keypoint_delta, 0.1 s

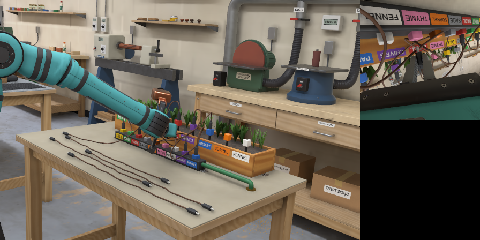R -30 408 1567, 16 38 91, -99 0 17, 13. Camera 505, 1 22 98, 100 -6 0

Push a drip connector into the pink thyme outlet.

R499500500488501503513501498
